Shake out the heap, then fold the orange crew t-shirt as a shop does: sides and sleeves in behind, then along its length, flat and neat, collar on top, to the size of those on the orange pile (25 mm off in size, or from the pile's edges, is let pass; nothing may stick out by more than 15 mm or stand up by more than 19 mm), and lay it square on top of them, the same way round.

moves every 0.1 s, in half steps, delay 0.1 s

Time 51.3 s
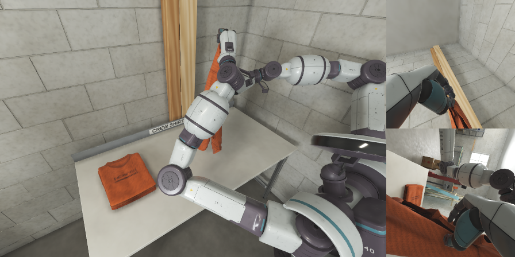C537 R537601470422537551445500416033t522531653i530585654m506585654e704573453 L531545473489520597502598480000t522447651i529432654m506433653e481645361

Ri500497500
Rt500507498i500497499m500498499
Rt501514496i500492498m500496498
Rt502518495i500490497m500494498
Rt502517495i500490497m500494498
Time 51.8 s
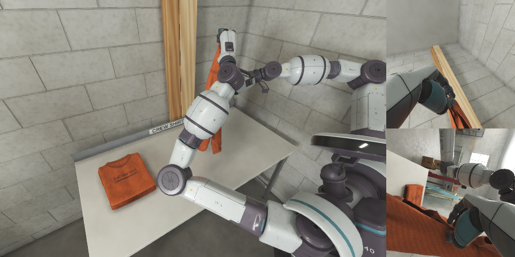C537 R537601470422537551445500416013t522544650i530577653m506579653e704573453 L531545473489520597502598480000t522447651i529432654m506433653e481645361

Rt501512496i500492498m500495499
Ri500494499m500496500
Rt500508498i500493499m500496500
Rt501509497i500492498m500496499
Rt501510497i500491497m500496499
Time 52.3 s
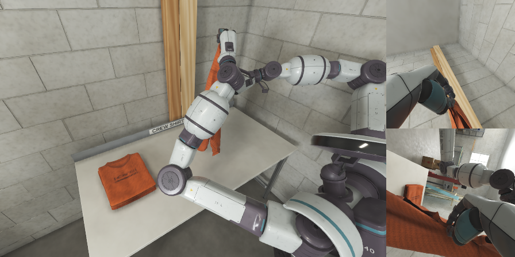C537 R537601470422537551445500416000t523553649i530572652m506572652e704573453 L531545473489520597502598480000t522447651i529432654m506433653e481645361

Rt501511497i499490497m500496500
Rm500497500
Rt501511496i499489496m500496499
Rt502512496i500487496m500495499
hold
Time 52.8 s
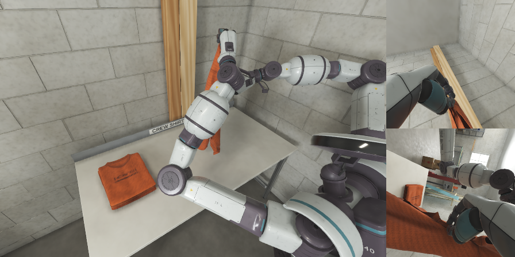C537 R537601470422537551445500416000t522555649i529572653m506569652e704573453 L531545473489520597502598480000t522447651i529432654m506434653e481645361

Rt502513495
Rt501514494i499486495m501495498
hold
hold
Rm500495498
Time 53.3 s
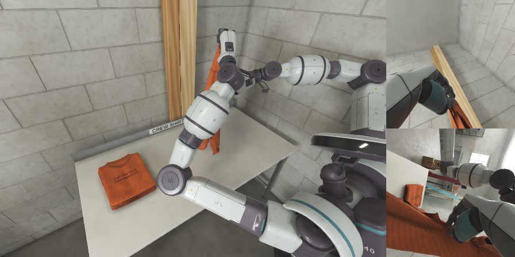C537 R537601470422537551445500416000t522554650i529571654m506568653e704573453 L531545473489520597502598480000t522447651i529432654m506434653e481645361

Rt502515494
Ri500486495
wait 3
Rm501495498
hold
hold
Rt501516494i499486495
hold
R503496500m500494497 L494502500
R504484501i500485494 L482504503
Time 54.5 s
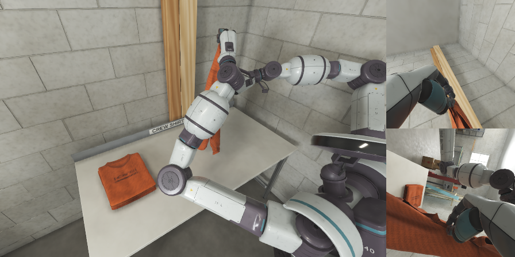C537 R537601470422537551445500416000t523554651i530571654m507567654e704573453 L531545473489520597502598480000t522447651i529432654m506434653e481645361

R507470501t502517493 L466508506e491504479
R510458501 L455512507
R514450502e512494492 L446516504
R516444503e512492489 L442520506
R518440507498500499500 L441520508
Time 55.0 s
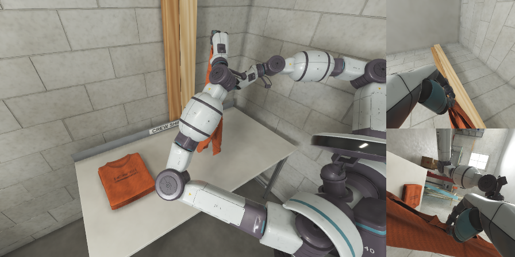C537 R539593470422537551445500416000t523554651i531570654m506567653e706571451 L522547475489520597502598480000t522447651i529432654m506433653e479647357

R518438507498498496500 L447522507
R517438511497496495500 L451518503497500500500
R517436511495492488500 L452518501493498499500
R515436513491488482500 L455518501488498498500
R515434513491486479500e459488499 L457518501488500498500
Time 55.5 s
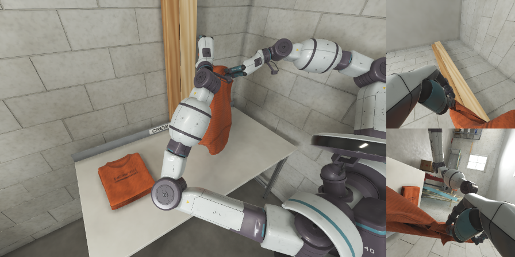C537 R543577473423542547448500414000t523554651i531570654m506567653e706568447 L508553476488523597503597478000t522447651i529432654m506433653e476650350

R514440514490488481500e454502514 L462516499488500498500
R509448511493490484500e452526535 L470514498491500498500
R509458511493492486500e447556563 L476512498493500499500
R508472512495494490500e451564564 L482512500493500499500
R505484512497498495500e464554548 L484508500493500499500
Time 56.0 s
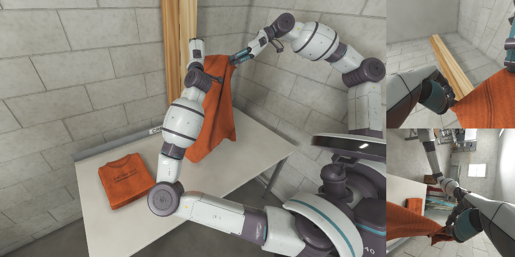C537 R547563474426557535458501409000t523554651i531570654m506567653e695572454 L499557476489531594504595469000t522447651i529432654m506433653e474647343

R502494507e480532527 L491506498
hold
hold
hold
hold
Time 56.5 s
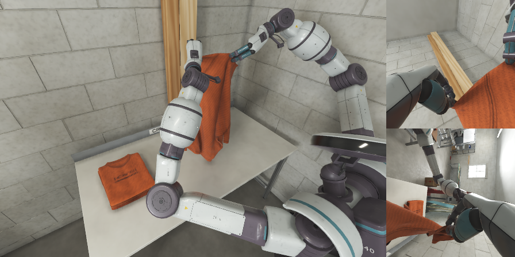C537 R548561475427560533459500409000t523554651i531570654m506567653e690579461 L497559476489534593504594466000t522447651i529432654m506433653e474646341

hold
hold
L500500500t502486494i500511495m501503498
Lt501500499i500500498m500494500
Lt500517502i500487500m500487501
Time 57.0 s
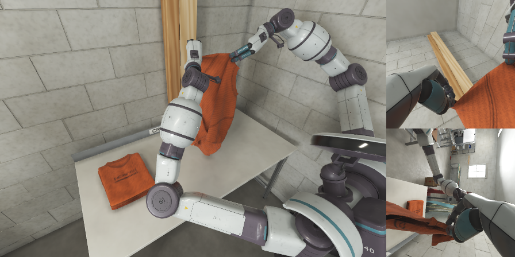C537 R548561476427560533459500409000t523554651i531570654m506567653e690579461 L497559476489534593504594466000t522447651i530432654m506433653e474646341

Lt499523503i500483501m500482502
hold
hold
L500500500t500503500
hold
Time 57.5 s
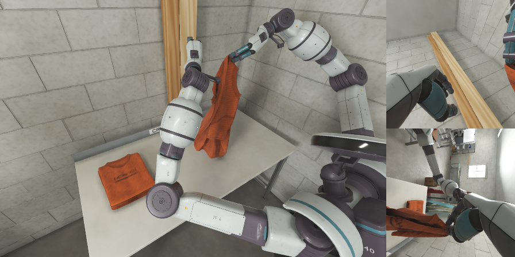C537 R548561476427560533459500409000t523554651i531570654m506567653e690579461 L497559476489534593504594466034t521469654i530415655m506415655e474646341

hold
hold
hold
hold
hold
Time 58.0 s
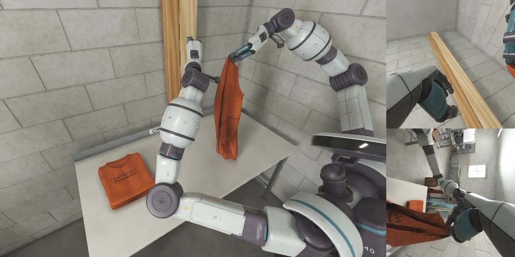C537 R548561476427560533459500409000t523554651i531570654m506567653e690579461 L497559476489534593504594466035t521469653i530414655m506414655e474646341

hold
hold
hold
hold
hold
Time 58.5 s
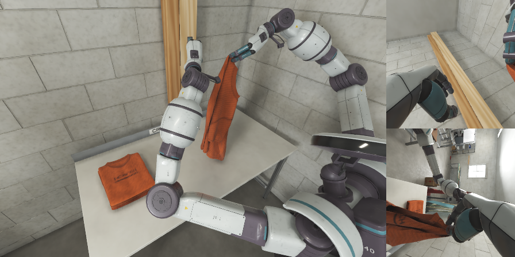C537 R548561476427560533459500409000t523554651i531570654m506567653e690579461 L497559476489534593504594466035t521469653i530414655m506414655e474646341

hold
hold
hold
hold
hold
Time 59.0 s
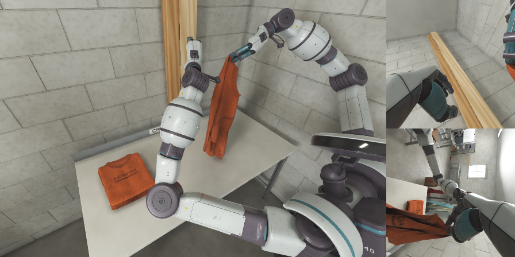C537 R548561476427560533459500409000t523554651i531570654m506567653e690579461 L497559476489534593504594466035t521469653i530414655m506414655e474646341

hold
hold
hold
hold
hold
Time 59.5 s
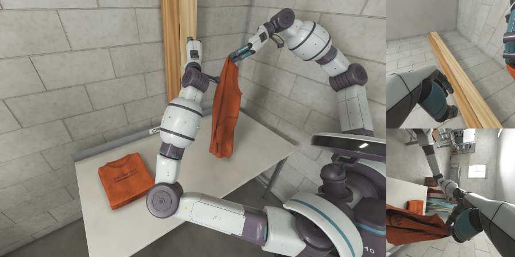C537 R548561476427560533459500409000t523554651i531570654m506567653e690579461 L497559476489534593504594466035t521469653i530414655m506414655e474646341

hold
hold
hold
hold
hold
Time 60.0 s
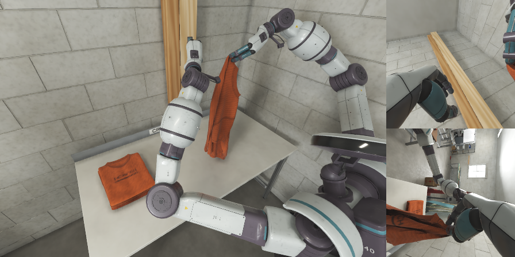C537 R548561476427560533459500409000t523554651i531570654m506567653e690579461 L497559476489534593504594466035t521469653i530414655m506414655e474646341

hold
hold
hold
hold
hold
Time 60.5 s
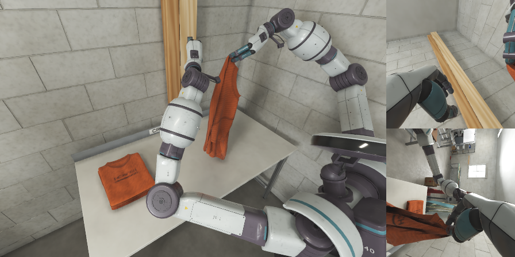C537 R548561476427560533459500409000t523554651i531570654m506567653e690579461 L497559476489534593504594466035t521469653i530414655m506414655e474646341

hold
hold
hold
hold
hold
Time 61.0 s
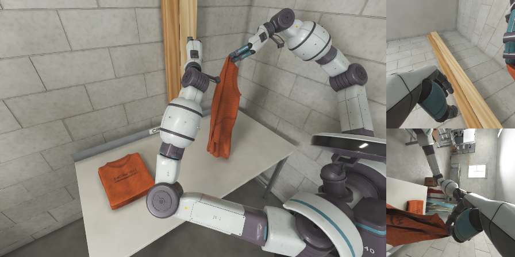C537 R548561476427560533459500409000t523554651i531570654m506567653e690579461 L497559476489534593504594466035t521469653i530414655m506414655e474646341

hold
hold
hold
hold
hold
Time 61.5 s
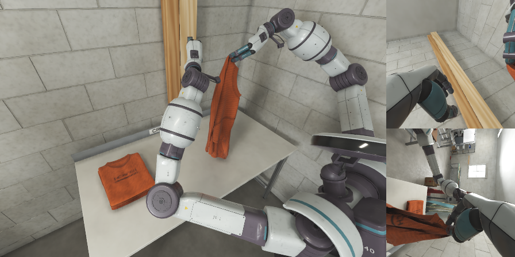C537 R548561476427560533459500409000t523554651i531570654m506567653e690579461 L497559476489534593504594466035t521469653i530414655m506414655e474646341

hold
hold
hold
R500494500496504505500 L493512489497500500500
R500488500491508508500 L488528477496500499500t500501500
R502482501487512512500 L480542465493502499500e488512443
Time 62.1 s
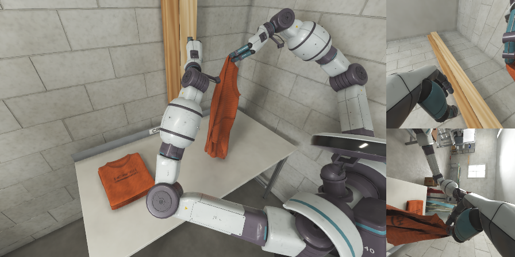C537 R548560476426559533458499409000t523554651i531570654m506567653e691579461 L497560475489535593504594465035t521469653i530414655m506414655e473646340

R500478500484516515500 L478550458492504501500i500499500m500499500e487512426
R500476503482518519500 L475558452490504499500
R499474502482518521500 L476564451488504498500
R499474504482518521500 L476566451488504498500
R499476504480518520500 L479568453488504498500t500501500
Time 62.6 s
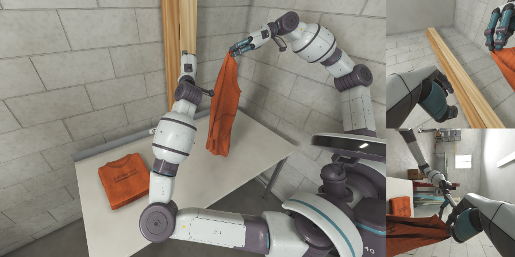C537 R547555477423553536447480417000t523554651i531570654m506567653e697580460 L491573465491541591504591459036t521470653i530413655m506413655e470650323

R499476504480520520500 L482568453488504498500
R500476503482520521500 L485568456488504498500i500499500e503504419
R499478502482520521500e530496489 L488570458487504500500e505504423
R499478502482520521500 L490570460487502500500t500501500m500499500e507506427
R497480503480520520500 L494574464487502497500e509506434
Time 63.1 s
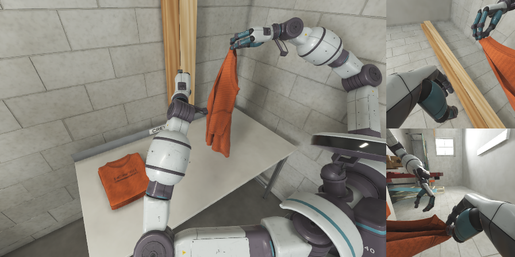C537 R547548478421546541440457433000t523554651i531570654m506567653e705579458 L486592453494550587503587450038t521471653i530413655m506413655e470654302

R497478503480520520500 L499570465488504498500
R497480500480520520500 L500570466488504498500
R497482500480520520500 L503574469488504498500i500499500
R497482500482518519500 L509574471488504498500
R496482502483518517500 L514576475488506498500t500501500m500499500
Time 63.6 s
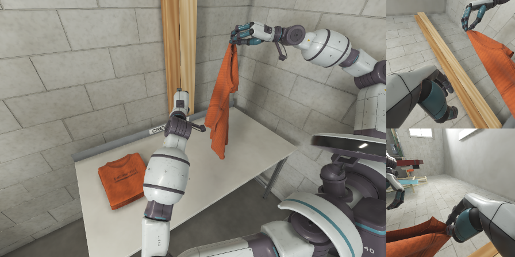C537 R546543479422540548439435454000t523554651i531570654m506567653e711570448 L486611443496558581503581442039t521472653i530412655m506412655e472655285

R497484503484516515500 L514576478488506498500
R497484503484514513500 L514576478488506495500
R497486503487512510500 L514564480490506497500
R499486502489510509500e493472468 L513552485493506496500
R499488502491508508500e498490490 L510546488493504496500
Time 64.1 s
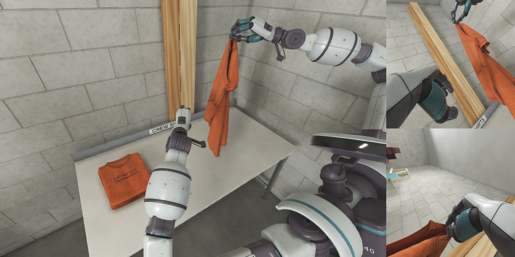C537 R545538480423537552444422472000t523554651i531570654m506567653e711557433 L489630437501565576501576435040t521472653i530412655m506411655e476656273

R498490506488508508500e496498502 L513554488493504496500
R496488505487510510500e493500502 L516570485490506497500
R495484503485512511500e493502505 L520578480490508497500t501501500i500499500m500499500
R494484500484514513500e492504506 L522582480491508495500
R496484502483514514500e492504509 L524580481491506495500
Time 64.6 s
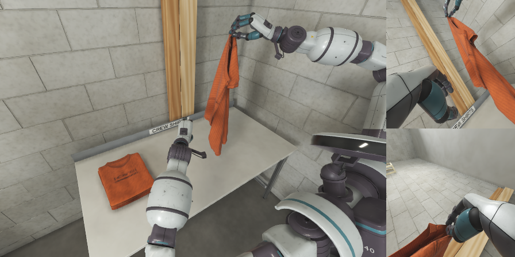C537 R545535482424537554449415486000t523554651i531570654m506567653e710556432 L494647432507571571500571429041t521472653i530411655m506411655e478654266

R497486503484512513500e491506511 L526584482490506497500
R499484504484512513500e490506515 L529584485490508497500t500501500
R498486506482512511500e487510518 L532586487488508495500t499500500
R495486503484512513500e486510520 L533584489488506495500t500501500i500499500m500499500
R495490503484512513500e483512523 L533586489491506495500
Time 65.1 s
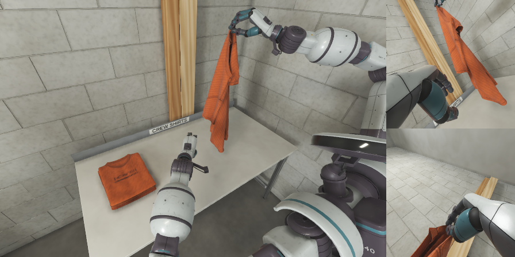C537 R544531483427537557458409505000t523554651i531570654m506567653e707558435 L501669427513576564498565424042t521473653i530411655m506410655e481654260

R496488502484512513500e482514524 L535582490491508495500
R499488504485512511500e482516524 L535576493490506497500i500501500m500500499
R497490503489510509500e483516523 L531562495493504496500t500501500i500499500
R499492502491508508500e485514521 L525550498494504498500i500499500
Re490510515 L517532499
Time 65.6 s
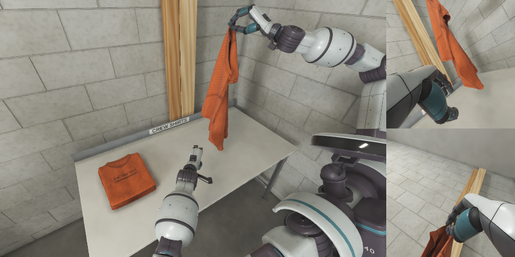C537 R543529484429538559469407521000t523554651i531570654m506567653e703561441 L509689424519580557496559419044t521474653i530410655m506410654e481656260

R500498500 L508514499
hold
hold
R500500500499500502500
R500500500
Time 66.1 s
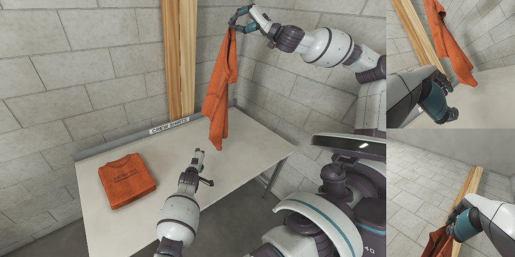C537 R543529484429538560471407524000t523554651i531570654m506567653e702563443 L512693424520581556496558418045t521475653i530409655m506410654e480657261

hold
hold
hold
hold
hold
hold
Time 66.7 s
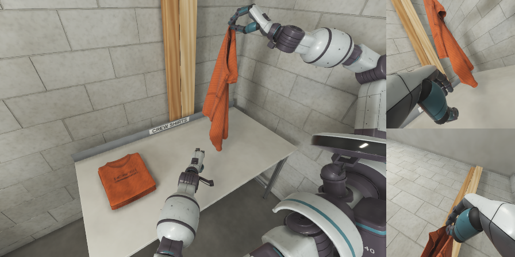C537 R543529484429537560472407525000t523554651i531570654m506567653e702563443 L512693424520581556496558418045t521475653i530409655m506410654e480657261

hold
hold
hold
hold
hold
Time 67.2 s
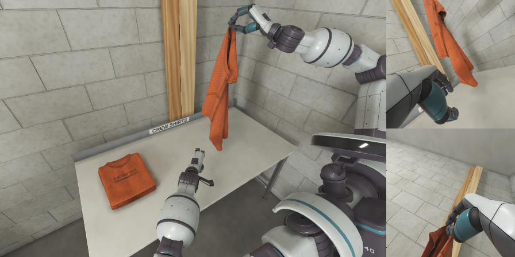C537 R543529484429537560472407525000t523554651i531570654m506567653e702563443 L512693424520581556496558418045t521475653i530409655m506410654e480657261

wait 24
L502500501498500499500m500499500
L505502504500496494500
L508502506502492488500t500501500i500499500m500499500
L512504510503488484500
L514504514504486483500
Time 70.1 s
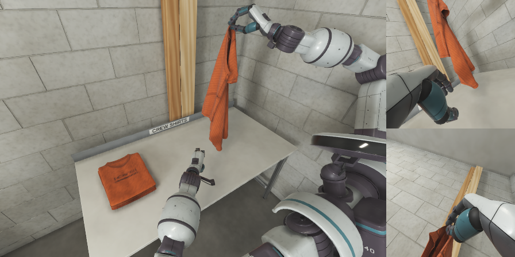C537 R543529484429538560472407525000t523554651i531570654m506567653e702563443 L513694425523579557502558418046t521475653i530408655m506409654e480658262

L515506516506484481500t500501500i500499500m500499500
L515506516505482478500
L519506518505482475500t500502500i500499500m500498500
L519506518505480475500
L520506520506478474500t500502500i500499500m500498500
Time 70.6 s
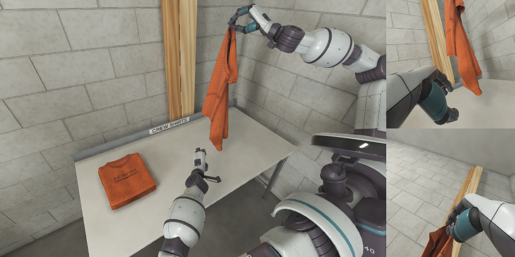C537 R543529484429538560472407525000t523554651i531570654m506567653e702563443 L518695430528572563525558422049t521477653i530407655m506407654e479664264

L520506520506478474500i500499500
L522508521506480474500t500502500i500498500m500499500
L522508521506480474500
L522508521506478474500i500498500m500499500
L523508519506478474500
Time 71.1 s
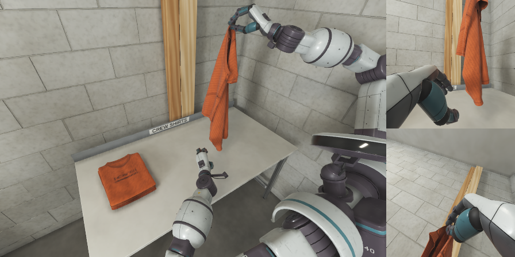C537 R543529484429538560472407525000t523554651i531570654m506567653e702563443 L523696435532562572552552432053t521479653i530405655m506405654e480680270

L523508519505478475500t501502500m500498500
L523508519505480475500i500499500
L523508519506480474500t500502500m500498500
L524510521506478474500i500499500
L524508521505478475500t500502500i500498500m500499500
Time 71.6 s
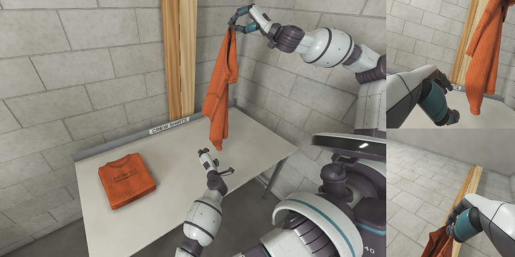C537 R543529484429538560472407525000t523554651i531570654m506567653e702563443 L529698440531551580575539446057t521481653i530404655m506403654e486702278

L524508521504480474500t500501500
L524508521505480473500t500502500i500498500m500499500
L524508521506478474500t500501500
L526508522505478475500t500502500i500499500m500498500
L526508522505480475500e555576565
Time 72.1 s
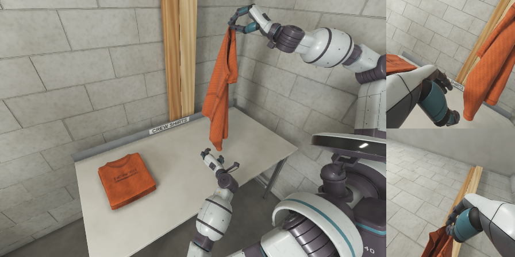C537 R543529484429538560472407525000t523554651i531570654m506567653e702563443 L535699446526540588591521464061t521483653i530401655m506402654e497726291

L524508521505480475500i500499500m500498500e555568562
L523506519504482477500t500501500
L520506517503484481500i500499500
L517504514503488484500
L512504508503492490500
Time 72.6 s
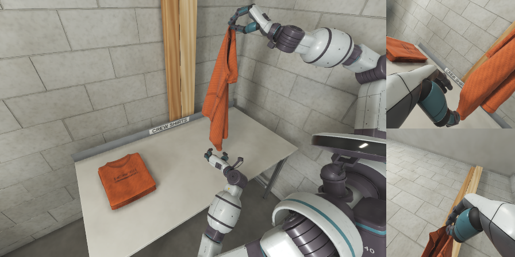C537 R543529484429538560472407525000t523554651i531570654m506567653e702563443 L540701451519532593598503479064t521484653i530400655m506399654e512743306

L506502502501496496500
L502500501
hold
L500500500
hold
hold
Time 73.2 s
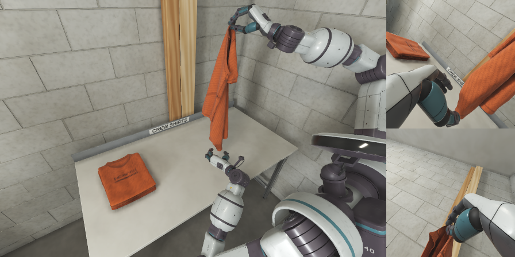C537 R543529484429538560472407525000t523554651i531570654m506567653e702563443 L541701451517531593598499482064t521484653i530400655m506399654e516747310

hold
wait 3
L502502510
L503506521
L504510532e508506528
L503514539e510506532
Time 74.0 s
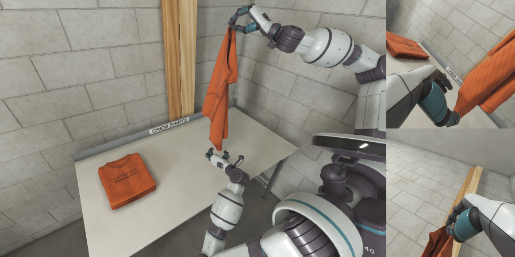C537 R543529484429537560472407525000t523554651i531570654m506567653e702563443 L542702454517531593598500482064t521484653i530400655m506399654e517747312

L505514544e513508537
L507514548t500501500i500499500e516510540
L505514549e516508540
L507514548e516506540
L505514544e514506536
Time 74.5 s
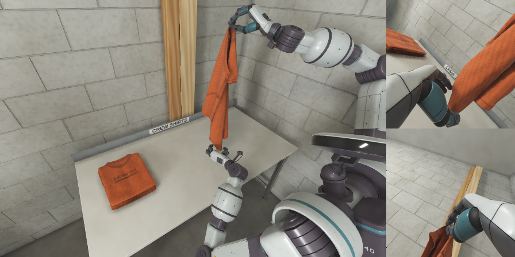C537 R543529484429538560472407525000t523554651i531570654m506567653e702563443 L544705466517531593598500482065t521485653i530399655m506399654e520749321

L506514539500498500500e513506532
L503510531
L503506524
L502504513
hold
